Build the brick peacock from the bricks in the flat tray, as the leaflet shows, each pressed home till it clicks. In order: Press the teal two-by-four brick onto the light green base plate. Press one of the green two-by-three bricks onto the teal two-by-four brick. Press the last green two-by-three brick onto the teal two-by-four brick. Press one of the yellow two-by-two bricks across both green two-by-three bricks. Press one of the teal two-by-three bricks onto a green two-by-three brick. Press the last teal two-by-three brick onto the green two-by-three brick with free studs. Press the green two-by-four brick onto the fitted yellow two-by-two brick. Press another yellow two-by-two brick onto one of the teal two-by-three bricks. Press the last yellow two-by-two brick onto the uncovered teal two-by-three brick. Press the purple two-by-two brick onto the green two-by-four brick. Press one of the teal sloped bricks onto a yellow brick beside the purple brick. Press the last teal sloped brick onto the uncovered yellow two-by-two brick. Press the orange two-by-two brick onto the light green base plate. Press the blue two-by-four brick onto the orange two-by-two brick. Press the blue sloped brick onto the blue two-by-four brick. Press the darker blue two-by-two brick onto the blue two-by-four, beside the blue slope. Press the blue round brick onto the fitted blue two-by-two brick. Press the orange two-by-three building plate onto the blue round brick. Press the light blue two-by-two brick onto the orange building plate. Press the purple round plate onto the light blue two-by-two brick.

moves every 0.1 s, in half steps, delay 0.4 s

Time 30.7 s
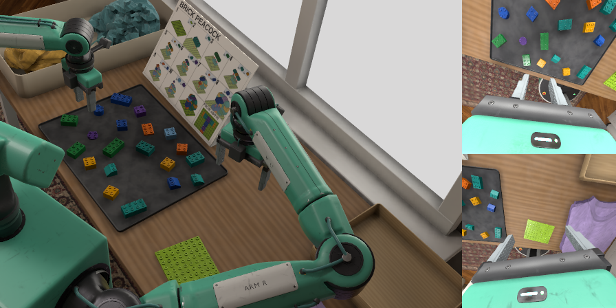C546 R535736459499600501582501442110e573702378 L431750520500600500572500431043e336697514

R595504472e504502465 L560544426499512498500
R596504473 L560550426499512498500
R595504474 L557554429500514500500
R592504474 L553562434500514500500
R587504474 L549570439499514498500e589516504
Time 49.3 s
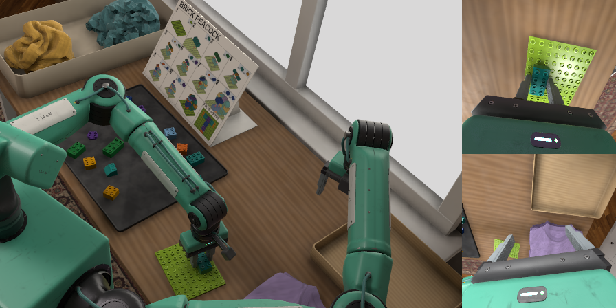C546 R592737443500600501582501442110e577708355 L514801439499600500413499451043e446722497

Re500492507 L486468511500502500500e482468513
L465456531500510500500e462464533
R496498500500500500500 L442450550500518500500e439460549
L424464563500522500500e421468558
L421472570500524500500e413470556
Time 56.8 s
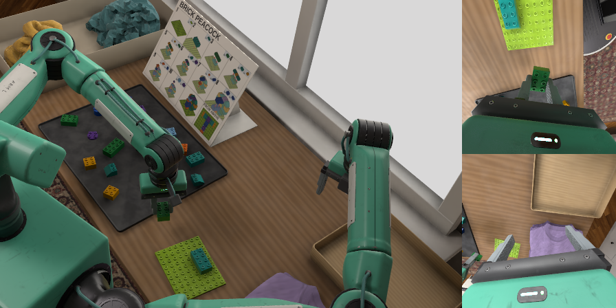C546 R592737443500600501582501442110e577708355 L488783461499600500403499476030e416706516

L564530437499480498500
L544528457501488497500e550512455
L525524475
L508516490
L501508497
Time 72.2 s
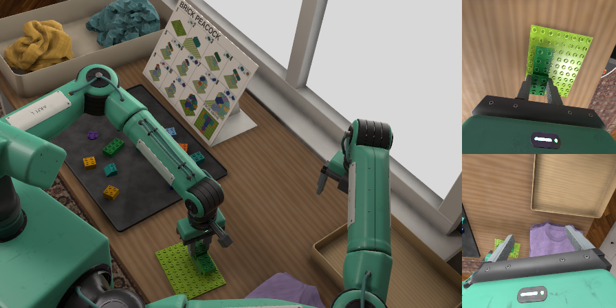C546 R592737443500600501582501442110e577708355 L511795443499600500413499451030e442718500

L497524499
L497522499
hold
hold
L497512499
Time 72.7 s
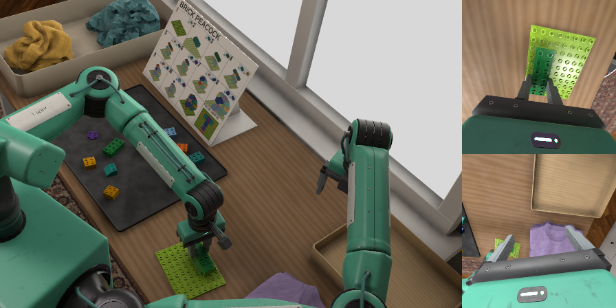C546 R591737443500600501582501442110e577708355 L511797443499600500413499451030e442719500

L497504499
L497502499
L497502499499500498513
hold
L497502499500500500500
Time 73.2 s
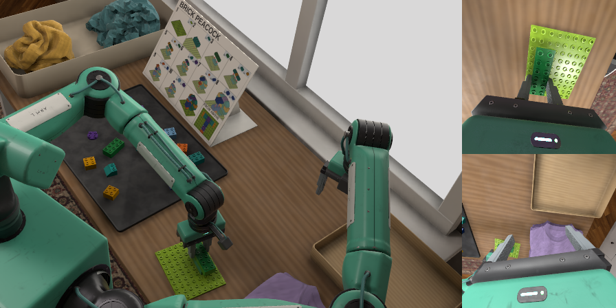C546 R592737443500600501582501442110e577708355 L511797443499600500413499451030e442719500

hold
L497498499e500490500
L498484501e497482502
L497464502500498500500e493472504
L488440507500492500500e483460511
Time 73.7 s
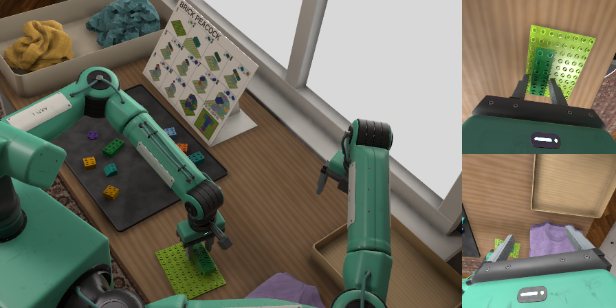C546 R592737443500600501582501442110e577708355 L511797443500600499413499451043e442719500

L477422516500486500500e471446518
L453432531500482500500e452448529
L432448546500478500500
L420470557500476500500
L415488560500478500500
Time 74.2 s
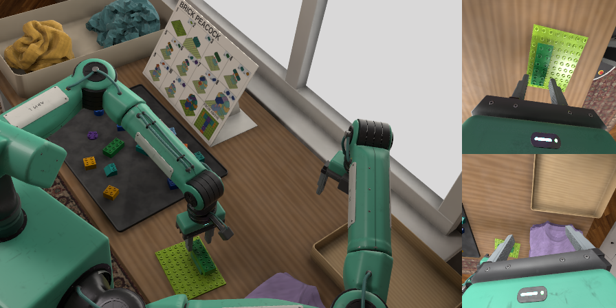C546 R592737443500600501582501442110e577707355 L510787444500600499415499448043e440714501

L413504561500478500500e408490545
L413510561500478500500e403490541
L412516559500478500500e403500537
L414520558500478500500e401502530
L413526561501478502500
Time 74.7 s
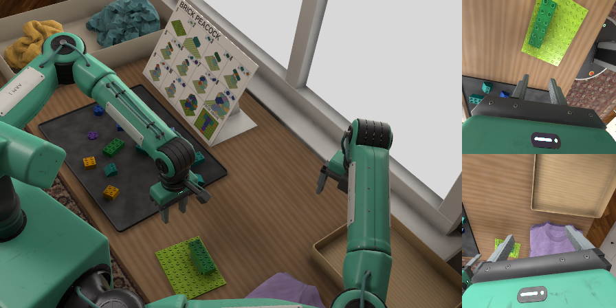C546 R591737443500600501582501442110e577708355 L491777458500600499427500432043e422706513

L416526559501478502500
L415530557500478500500
L417534556500478500500e396512510
L422538553500480500500e408512503
L431538548501482502500e417514499
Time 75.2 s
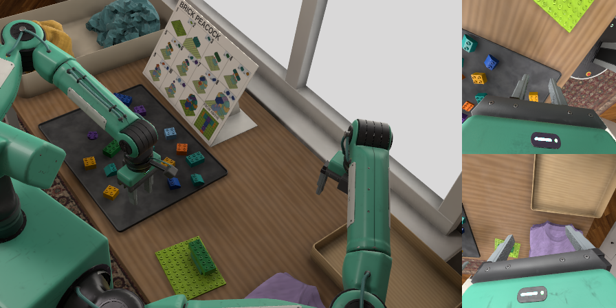C546 R592737443500600501582501442110e577708355 L469782474500600500442500418043e395706523

L453538531501488502500e450514498
L476532515
L491518505
L497508502
hold
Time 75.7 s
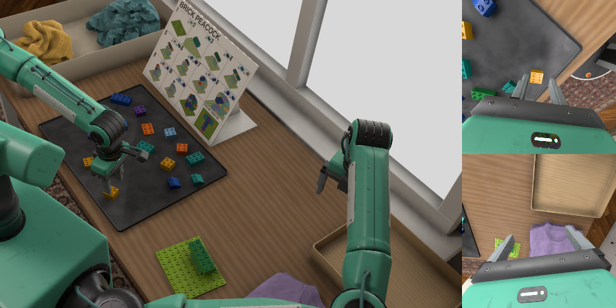C546 R591737443500600501582501442110e577708355 L449791489500600500459500409043e368711525

hold
hold
L497518499
L498534501500498500500
L498540501
L500532500
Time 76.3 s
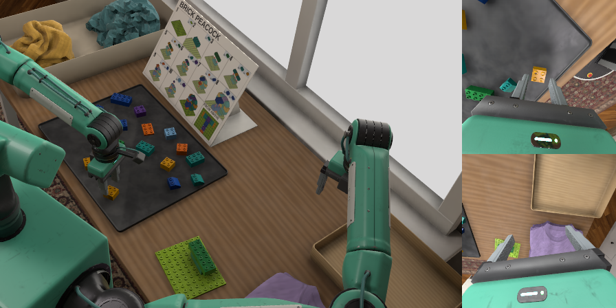C546 R591737443500600501582501442110e577708355 L447794490500600500459500409043e365713525

L499522498
hold
L497504499
L497502499500500500460
L497502499500500500460
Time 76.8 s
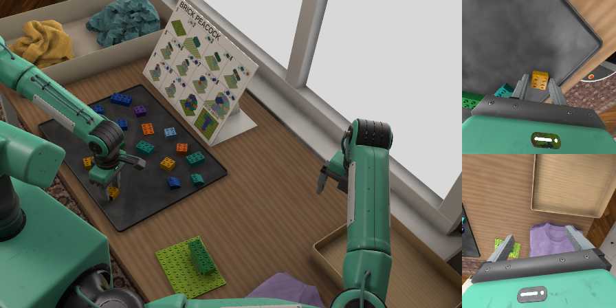C546 R591737443500600501582501442110e577708355 L447802490500600500460500408043e367717525

L497500499500500500465
hold
L499498498
L506486494
L516472488
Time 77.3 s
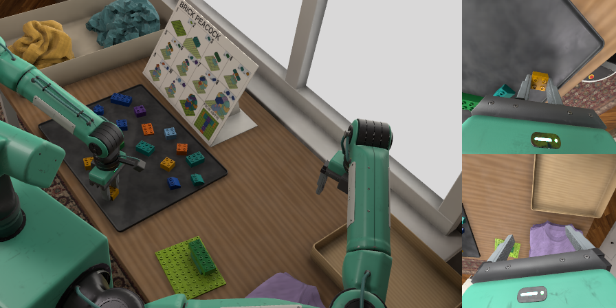C546 R591737443500600501582501442110e577708355 L447802490500600500460500408031e367718526

L538460470499508498500
L560456453499518498500e573466500
L575462442500524500500
L581468436500524500500
L581474433500524500500
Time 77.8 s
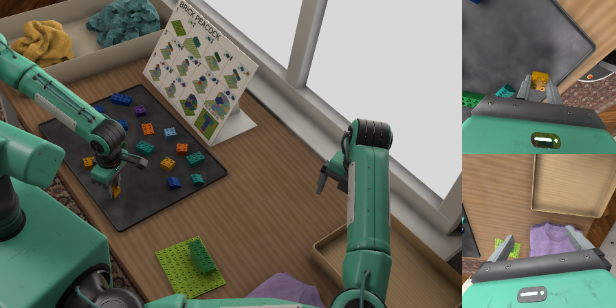C546 R591737443500600501582501442110e577708355 L450798488500600500460500408031e368717526

L584478434501526497500e607484479
L586482433501526497500e607484472
L584486434500524500500e602492468
L584490434500524500500e600494460
L586492433499526498500
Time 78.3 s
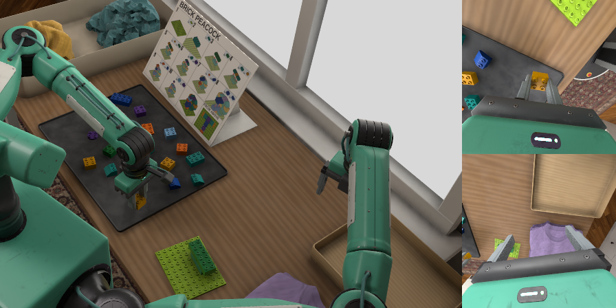C546 R592737443500600501582501442110e577708355 L471788472500600500441499419031e393711524

L586494433499526498500
L584498434499526498500
L579508437501524497500
L573514443501520497500e574508445
L550520460502514499500
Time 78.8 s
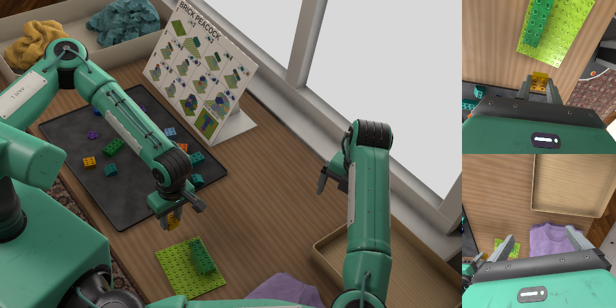C546 R592737443500600501582501442110e577708355 L494785454500600499423499436031e422710514

L527522479
L511516491
L502506496
hold
hold
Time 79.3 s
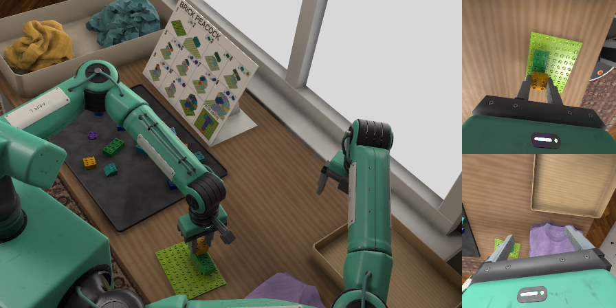C546 R592737443500600501582501442110e577707355 L512788440500600500413500451031e442713499

hold
hold
hold
hold
hold
hold
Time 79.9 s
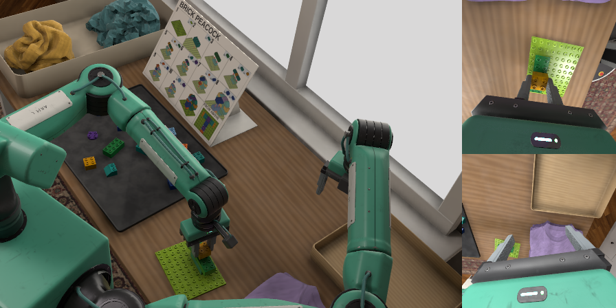C546 R592737443500600501582501442110e577708355 L514789439500600500413500450031e444715498

L498508501
L498514501
L497516499
L497512499
L497512499
L497514499
L497520499
L497524499
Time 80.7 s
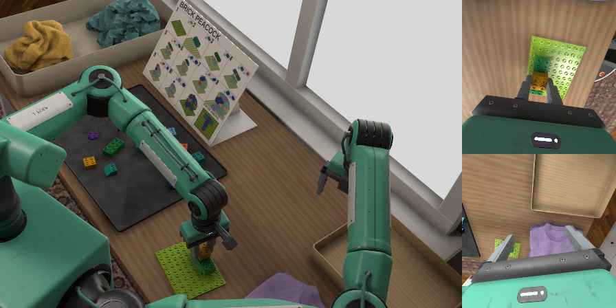C546 R592737443500600501582501442110e577708355 L514791439500600500413500450031e444716498

L497522499
hold
hold
L497512499
L497504499
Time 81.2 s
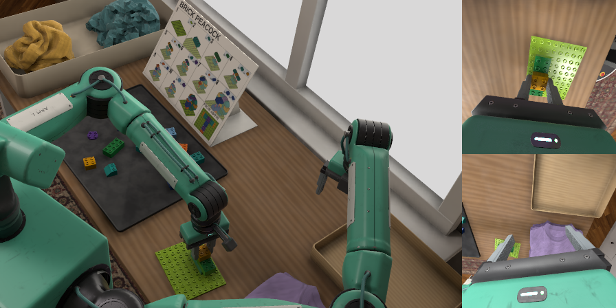C546 R591737443500600501582501442110e577708355 L514792439500600500413500451031e444717498

L497502499500500500500
L497502499500500500512
hold
hold
hold
L497498499
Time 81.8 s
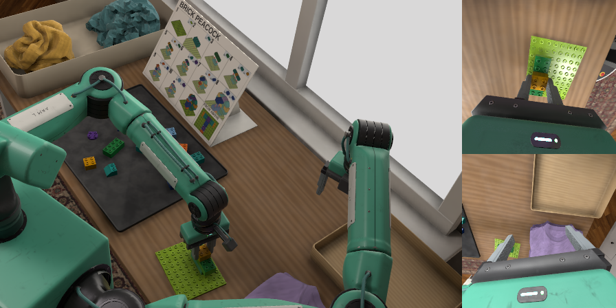C546 R592737443499600501582501442110e577708355 L514792439500600500413500451031e444717498

L497482499
L497462502500504500500
L498434504500514500500e490456504
L499412506500524500500e489446502
L497400514500532500500e483446506
L495400526500536500500e476448510
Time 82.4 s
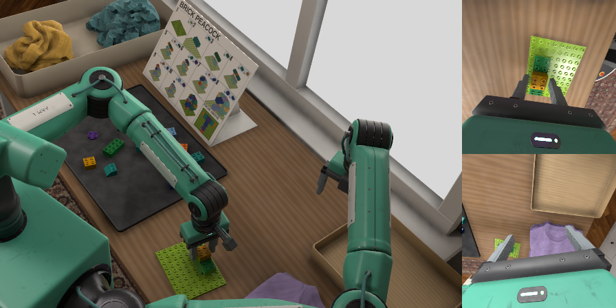C546 R592737443500600501582501442110e577708355 L514791439500600500413500451043e444717498

L493410549500536500500
L491422569500536500500
L490446586500536500500
L490466598500536500500
L488486606500536500500
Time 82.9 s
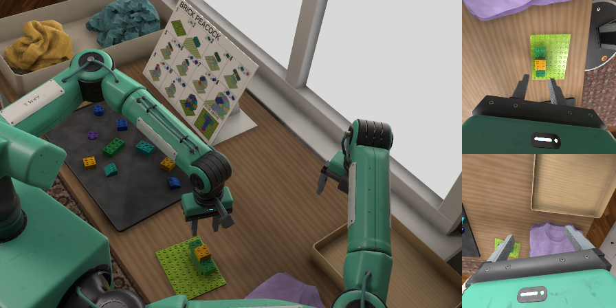C546 R592737443500600501582501442110e577708355 L513768442500600500404500472043e440704500

L488500606502536499500e457506529
L488512606503536501500e459508525
L487520604501536502500e463516523
L487530604500536500500e469524522
L489534603502536499500
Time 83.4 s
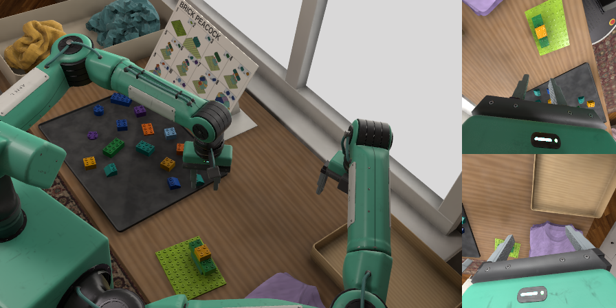C546 R592737443500600501582501442110e577708355 L512754466500600499400500506043e428702509

L488540602502538499500
L487546597500538500500
L489552593500536500500
L490558591502536499500
L489568582502538499500e498528504
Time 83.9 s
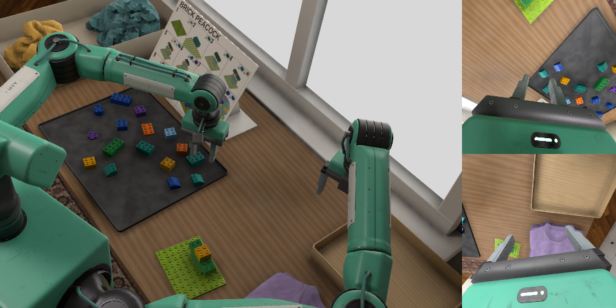C546 R592737443500600501582501442110e577708355 L509760494500600499408500538043e418708515

L490576572502536499500
L493584554500534500500
L495586534500532500500
L495570515502520499500
L496546505502508499500
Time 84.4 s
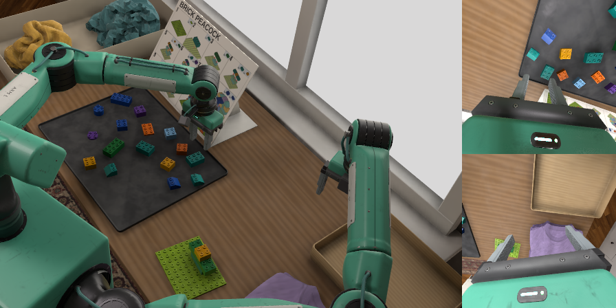C546 R592737443500600501582501442110e577708354 L507775520500600499426501568043e413717518

R496500498 L497522499
L499510498
hold
hold
hold
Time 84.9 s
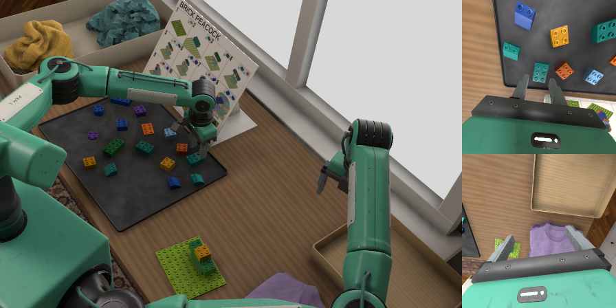C546 R592737443500600501582501442110e577708355 L507793528500600499443501582043e414728518

L496516500500498500500
L497530502e507506496
L497538502500498500500e511508495
L498530501
L497522499
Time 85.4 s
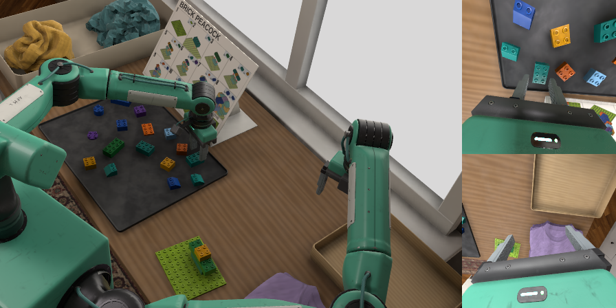C546 R592737443500600501582501442110e577708354 L507795528500600499443501582043e414729518

L497508499
hold
L497502499500500500460
L497502499500500500460
L499500498500500500468
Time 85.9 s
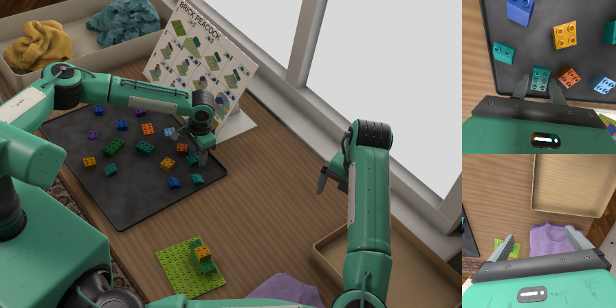C546 R592737443500600501582501442110e577708354 L507802529500600499442501581043e415732517

hold
L497498499
L497484495
L499468487502498499500
L503456467502488499500
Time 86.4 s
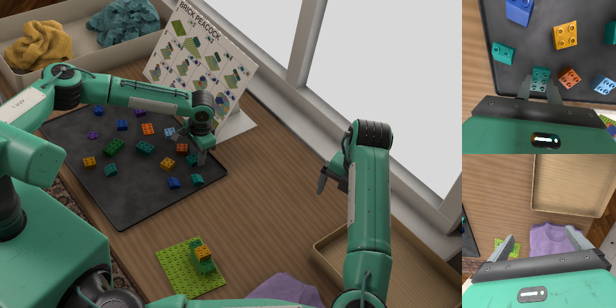C546 R592737443500600501582501442110e577708354 L507802528500600499442500581031e415732517

L503454449500476500500
L507458435500468500500
Re499496506 L507464428499464498500e511472495
L508470422499464498500
L507474420498464501500
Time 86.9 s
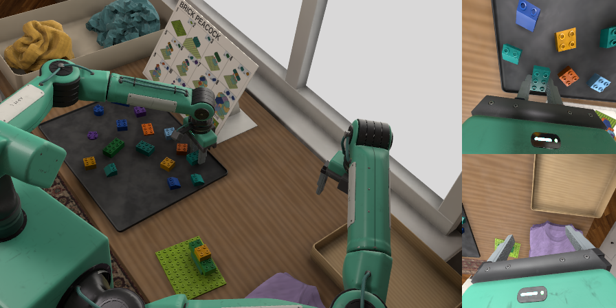C546 R591737443500600501582501442110e577708354 L507796525500600500439500579031e414729518

L509478419498464501500
L509482419500464500500
L508486418499464498500
L508486418499462498500e527480486
L509488419500464500500
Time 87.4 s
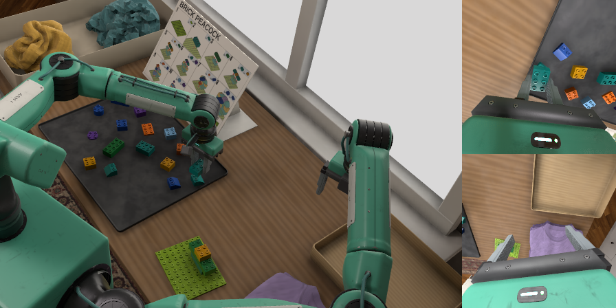C546 R591737443500600501582501442110e577708354 L509787506500600500417500556031e417723517

L508490418500464500500
L508492418497464499500
L508492418499464498500
L508494418500464500500
L510496417500464500500
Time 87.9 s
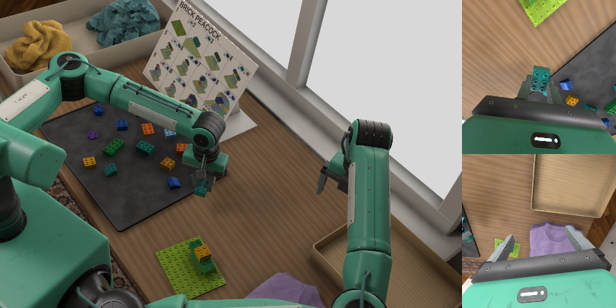C546 R591737443500600501582501442110e577708355 L512782484500600500403500525031e423720514

L510498417498464501500e542488469
L509500415497462499500
L508502418499462498500
L507506420500464500500
L508510422500466500500
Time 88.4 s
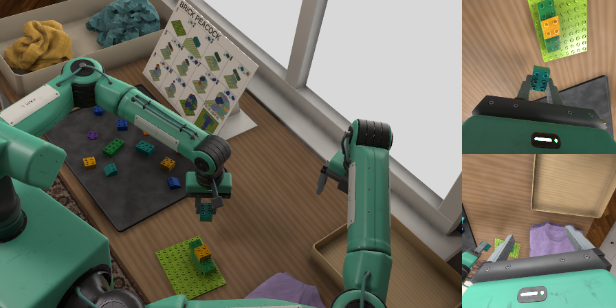C546 R592737443500600501582501442110e577708355 L515780461500600500400500491031e433719507

L508514429499470498500
L505518447499480498500
L501520467
L498514485e512498488
L497506495
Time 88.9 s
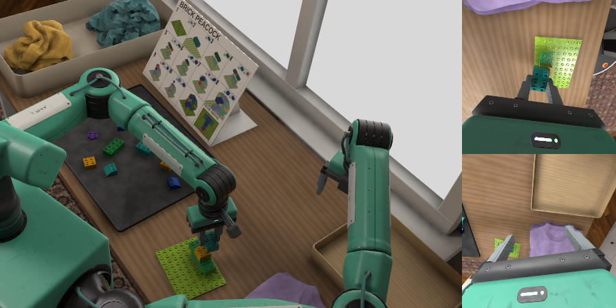C546 R592737443500600501582501442110e577708355 L517781439500600500409500458031e445719498

hold
hold
hold
hold
hold
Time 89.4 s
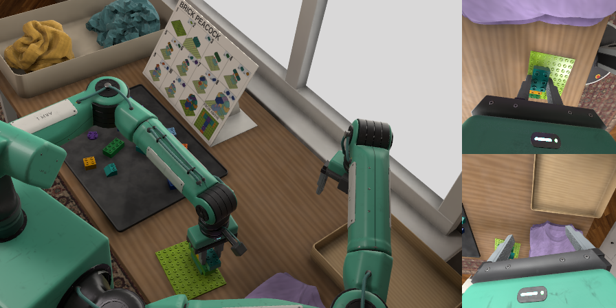C546 R592737443500600501582501442110e577707355 L518785431500600499413500451031e449720494

hold
L499508498498500501500
L499514498
L499522498
L497526499500500500500
L496522500
L495516503
L497512502
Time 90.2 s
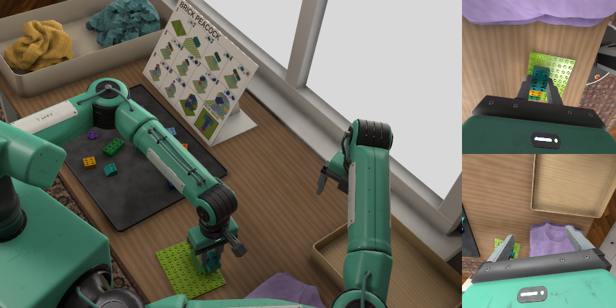C546 R592737443500600501582501442110e577707355 L518787431500600498413499451031e449721493

L497512499
L497512499
L497514499500500500500
L497520499
L497522499
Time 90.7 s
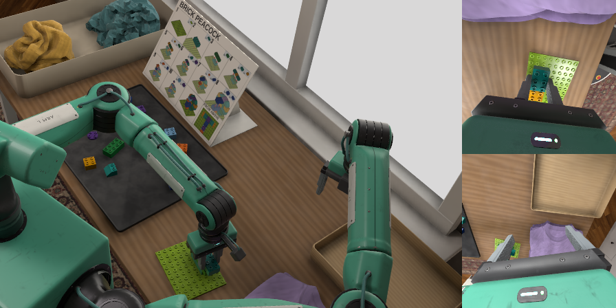C546 R592737443500600501582501442110e577707355 L518791431499600498413499450031e449724494

L497522499
hold
hold
L497512499
L497504499
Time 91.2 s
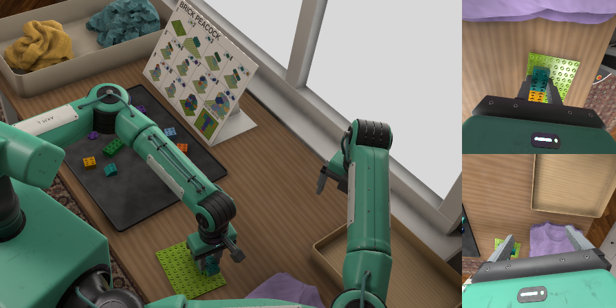C546 R591737443500600501582501442110e577707355 L518792431499600499413499450031e449725493

L497502499
L497502499500500500512
hold
hold
hold
L497498499
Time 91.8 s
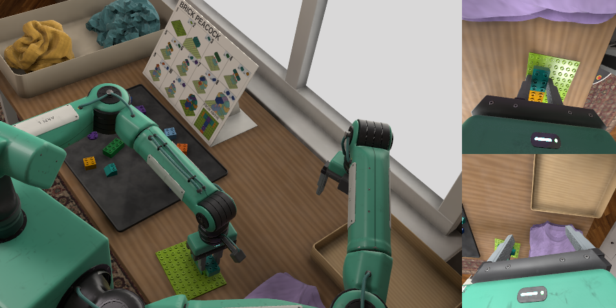C546 R592737443499600501582501442110e577708355 L518792431499600499413499450031e449725493

L498482501
Re500498507 L498458501e498468501
L496430505500494500500e494454506
L494410509500490500500e489446509
L489400521500488500500e481438514
L482402535500488500500
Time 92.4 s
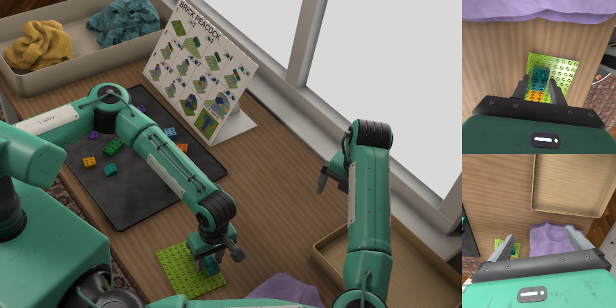C546 R592737443500600501582501442110e577707355 L518791431499600499413499450043e449725493

L470414558500488500500
L459434575500488500500
L453458588500488500500
L449476597500488500500e426482551
L447494601501486502500
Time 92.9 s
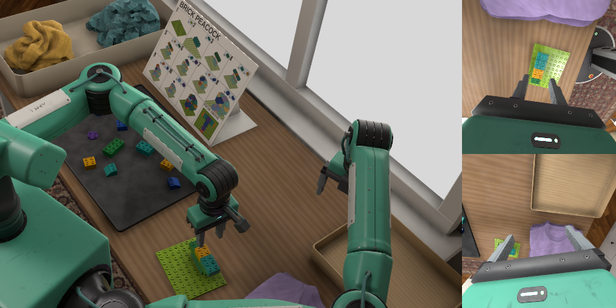C546 R592737443500600501582501442110e577707355 L516767436500600498418499443043e445711497

L448504598501486502500
L447512596500488500500
L446518599502488499500
L448522598503488501500e423506531
L448526598501488502500e427510526
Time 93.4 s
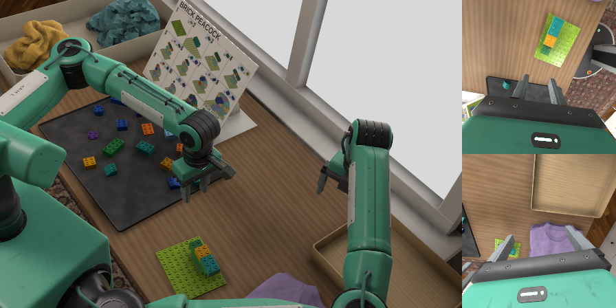C546 R591737443500600501582501442110e577707355 L505756460500600498425499434043e426706511

L450530594500488500500e429516522
L448536595500486500500e432516519
L448538595502486499500e434514515
L449540593502488499500
L450544590501488502500
